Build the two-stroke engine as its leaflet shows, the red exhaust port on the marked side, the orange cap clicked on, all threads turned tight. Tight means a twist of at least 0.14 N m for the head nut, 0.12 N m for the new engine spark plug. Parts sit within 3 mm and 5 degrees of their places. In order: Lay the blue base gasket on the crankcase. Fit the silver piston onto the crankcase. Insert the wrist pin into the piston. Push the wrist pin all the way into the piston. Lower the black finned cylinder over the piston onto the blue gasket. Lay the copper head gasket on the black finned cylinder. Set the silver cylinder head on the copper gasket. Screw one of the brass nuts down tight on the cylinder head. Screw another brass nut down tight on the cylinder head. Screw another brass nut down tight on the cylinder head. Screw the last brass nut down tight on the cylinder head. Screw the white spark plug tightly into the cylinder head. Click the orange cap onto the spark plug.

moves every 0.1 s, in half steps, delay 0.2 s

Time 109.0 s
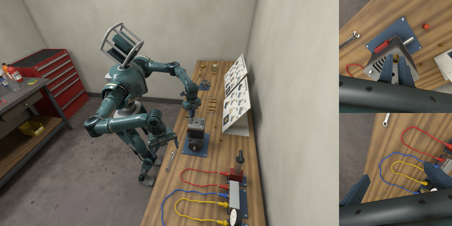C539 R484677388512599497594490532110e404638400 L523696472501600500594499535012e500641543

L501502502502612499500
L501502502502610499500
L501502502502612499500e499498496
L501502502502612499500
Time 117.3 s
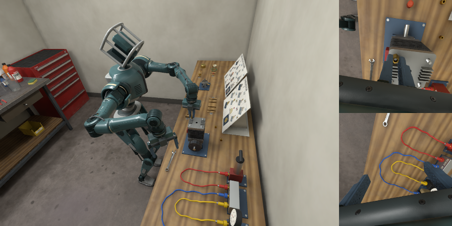C539 R484677388512599497594490532110e404638400 L523696472501600501584500446012e499643542

L500498500500608500500
L500496500501606502500
L500496500501606502500e499498496
L499496498500608500500
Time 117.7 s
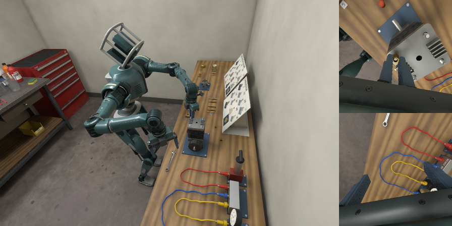C539 R484677388512599497594490532110e404638400 L523696472501600502518501402012e500643542

L501496498500608500500
L501496498500606500500
L501496498500600500500e499496502
L499496498498564501500
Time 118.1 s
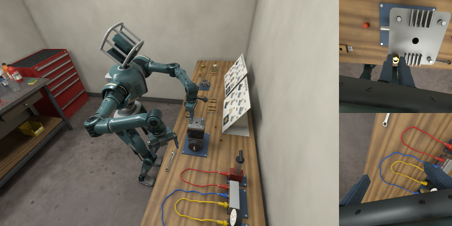C539 R484677389512599497594490532110e404638400 L523696472500600502450502413012e499643542

L499496498498524501500
hold
hold
L499496498500500500510
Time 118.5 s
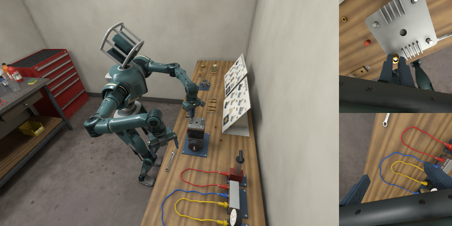C539 R484677388512599497594490532110e404638400 L523696472501600502416501446012e500643543

L499496498500500500508
L499498498500498500500
L500502500
hold
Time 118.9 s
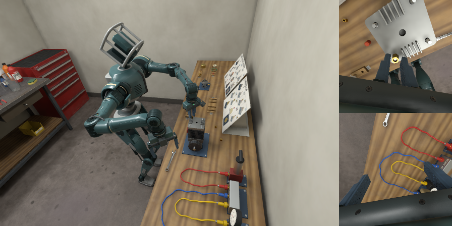C539 R484677388512599497594490532110e404638400 L523695471501600502415501447020e499643542

L500494500
L500488500500492500500
L500490500500456500500
L500498500500416500500
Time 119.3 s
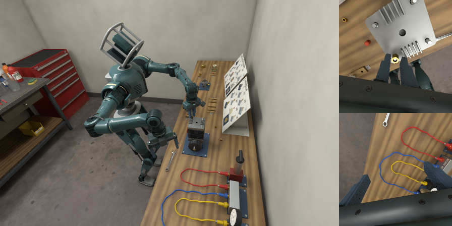C539 R484677388512599497594490532110e404638400 L523695471501600502416501446020e499643542

L500500500500396500500e498492501
L500500500499394498500
L500498500499392498500
L500500500500392500500
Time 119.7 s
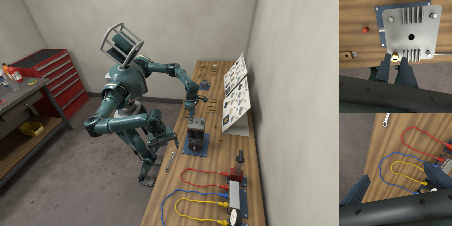C539 R484677388512599497594490532110e404638400 L523694471500600502463502407020e499641542

L500500500500394500500
L500500500499392498500e501496502
L500500500499392498500
L500500500500392500500
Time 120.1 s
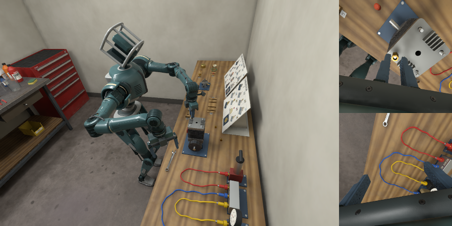C539 R484677388512599497594490532110e404638400 L523694471500600501532501405020e499642542

L500500500500394500500e498496501
L500500500500392500500
L500500500499392498500
L500502500500392500500e498494501
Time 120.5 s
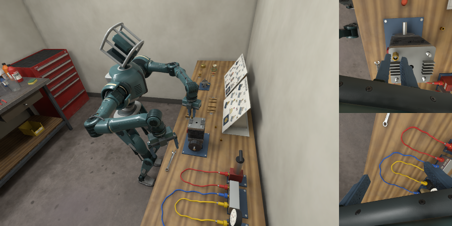C539 R484677388512599497594490532110e404638400 L523694471500600501591500457020e499641542

L500500500500394500500
L500498500500392500500
L500500500499394498500
L500500500499392498500e500494500
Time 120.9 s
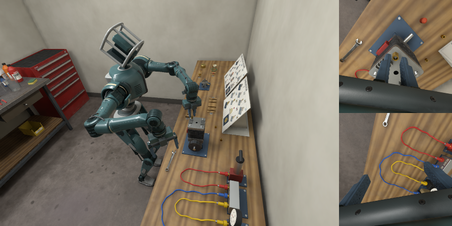C539 R484677388512599497594490532110e404638400 L523694471500600501589499545020e499640542

L500500500500394500500
L500500500500394500500
L500500500499394498500e499492502
L500500500499392498500
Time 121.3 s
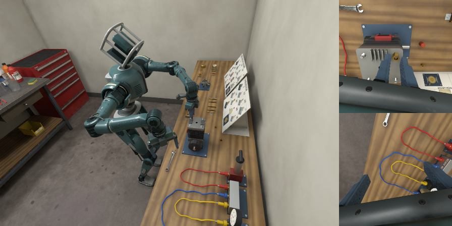C539 R484677388512599497594490532110e404638400 L523694471500600502529498596020e499640542

L500498500498392499500
L498500501498392501500
L500500500500392500500e496492501
L500502500500400500500
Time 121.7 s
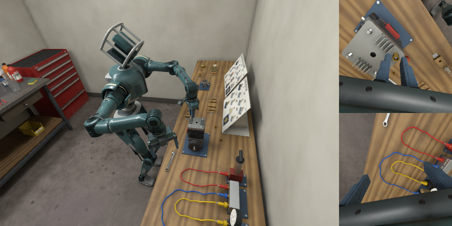C539 R484677388512599497594490532110e404638400 L523694471501600501451500587020e499639542

L500508500500438500500
L500514500500478500500
hold
L500504500
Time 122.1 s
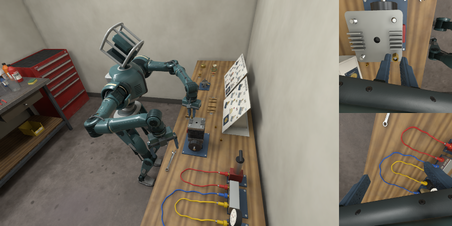C539 R484677388512599497594490532110e404638400 L523694471500600501412500547020e498638542

L500502500500502500480
hold
L500500500500500500500
hold
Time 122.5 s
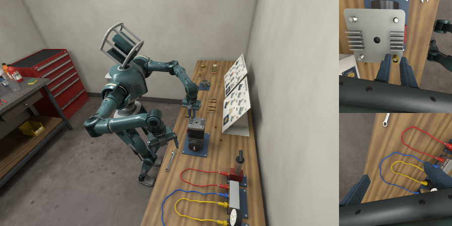C539 R484677388512599497594490532110e404638400 L523696471501600501411500546015e499639542

hold
hold
L500500500500544500500
L500500500500590500500
L500500500500606500500e501498504
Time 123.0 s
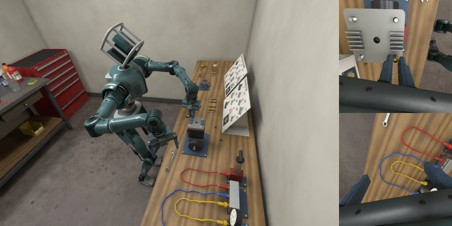C539 R484677388512599497594490532110e404638400 L523696471500600501413500550012e499639542

L502500499500608500500
L502500499501608502500
L502500499501606502500
L502500499500606500500
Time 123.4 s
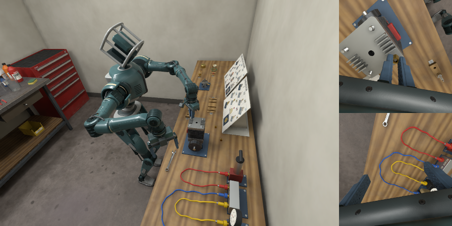C539 R483677389512599497594490532110e404638400 L523696472501600501474499597012e499640542

L501498498500608500500e498496501
L501498498500606500500
L501498498500606500500
L501498498500606500500
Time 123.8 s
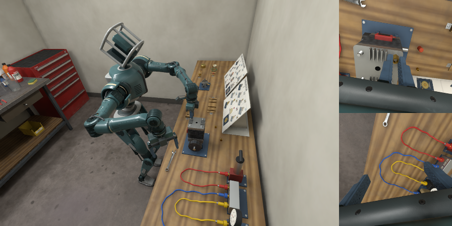C539 R484677389512599497594490532110e404638400 L523696472500600501543499590012e499640543

L501498498500608500500
L501498498500608500500e499502498
L501498496501608502500
L499498496501608502500e496500495
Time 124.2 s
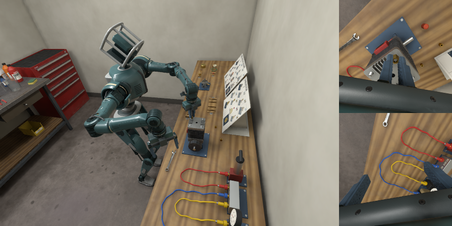C539 R484677389512599497594490532110e404638400 L523696472501600502597499523012e500642543

L499498496498608501500
L499498496498608501500
L499498496499608502500e498496501
L499498496501608502500
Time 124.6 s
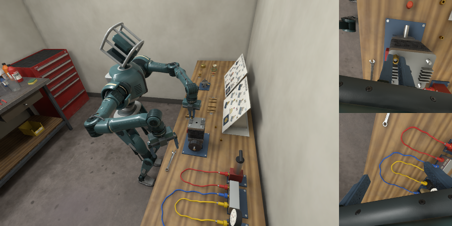C539 R484677389512599497594490532110e404638400 L523696472501600502589500454012e499642542

L497498497500606500500
L498498499500608500500
L498498499501606502500
L498498499501608502500e499498496
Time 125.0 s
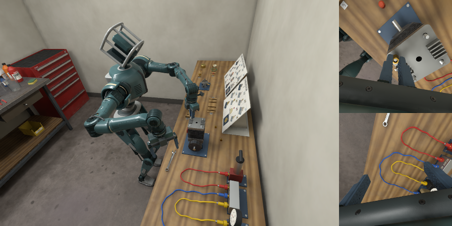C539 R484677388512599497594490532110e404638400 L523696472501600502518502402012e500643542

L498498499501608502500
L498498499501606502500
L498498499501600502500
L498498501501564502500
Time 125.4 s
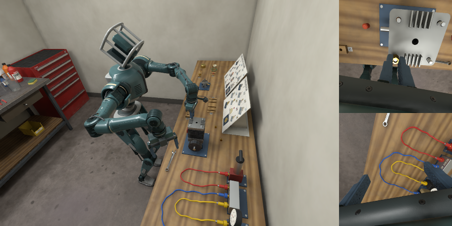C539 R484677388512599497594490532110e404638400 L523696472501600502442502418012e499643542

hold
hold
L498498501500500500500
hold
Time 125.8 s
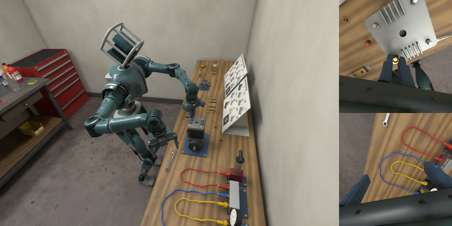C539 R484677388512599497594490532110e404638400 L523696471501600502416502446012e499644542

hold
L498498501500500500510
L498498501500500500508
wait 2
L502500499
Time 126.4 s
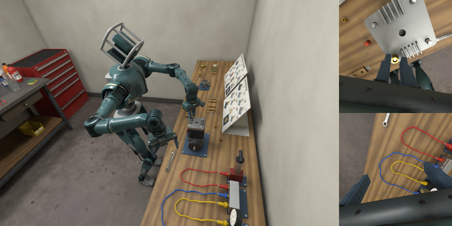C539 R484677388512599497594490532110e404638400 L523696471501600502416502446022e500644542

L502494499
L500488500500492500500
L500490500500454500500e498490499
L500496500500412500500e498492499
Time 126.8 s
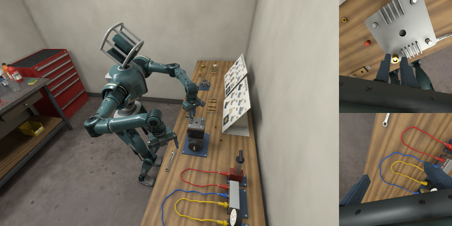C539 R484677388512599497594490532110e404638400 L523695471501600502416502446020e499643542

L500500500500392500500
L500500500500388500500
L500500500499388498500e500496500
L498500501499388498500
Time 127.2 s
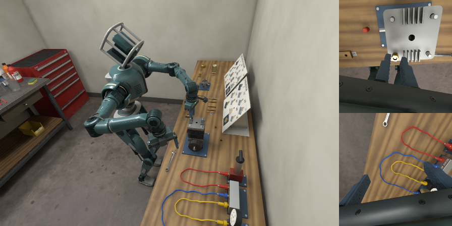C539 R484677388512599497594490532110e404638400 L523694471500600502456502410020e499642542

L500500500499388498500
L500500500500388500500e498496501
L500500500500390500500
L500500500499388498500
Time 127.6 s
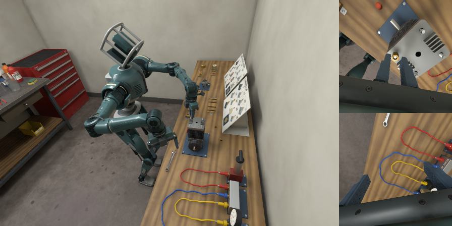C539 R484677388512599497594490532110e404638400 L523694471501600502547501411020e499641542

L500500500499388498500e500494500
L500500500498388501500
L500500500500388500500
L500502500500388500500e498496501
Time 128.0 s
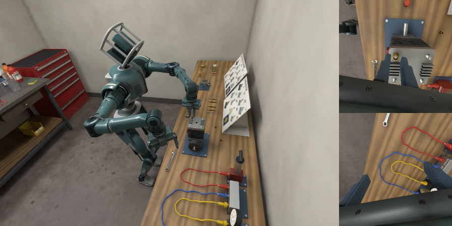C539 R484677388512599497594490532110e404638400 L523694471501600502594500466020e499641542

L500500500499390498500
L500498500499390498500
L500500500500388500500
L500500500500388500500e498494499
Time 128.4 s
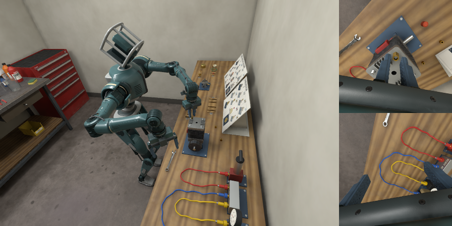C539 R484677388512599497594490532110e404638400 L523694471501600501588499547020e499640542

L500500500500390500500
L500500500499396498500
L500508500499434498500
L500514500498476501500
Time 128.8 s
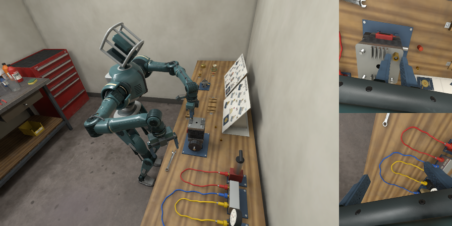C539 R484677388512599497594490532110e404638400 L523694471500600502525498597020e499639542

hold
L501504502
hold
L500500500502500499480
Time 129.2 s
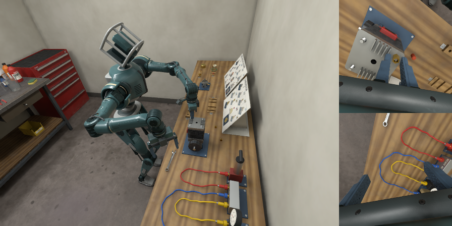C539 R484677388512599497594490532110e404638400 L523696471500600501495499600020e499640543

hold
hold
hold
hold
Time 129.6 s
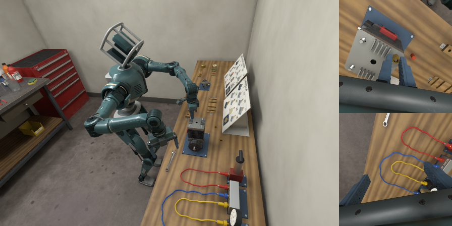C539 R484677388512599497594490532110e404638400 L523696472501600502495498600013e499640542

hold
L499500498498524501500e501494502
L499500498498564501500
L499500498500594500500
L499500498500602500500
